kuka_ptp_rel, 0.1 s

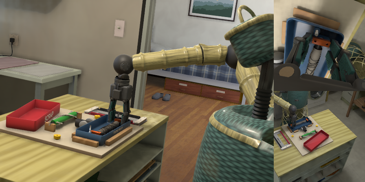R joints 126 31 60 99 -61 -78 -60, 743 -87 64, -1 0 -100, -90 -44 1, 47. Torso joints 440. Camera -547 1063 575, 70 -68 -22, -67 -73 11

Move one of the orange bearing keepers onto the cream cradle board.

PTP_REL {A1 -0.02, A2 0.00, A3 -0.02, A4 -0.07, A5 0.01, A6 0.00, A7 -0.07}
GRIP(6.7)
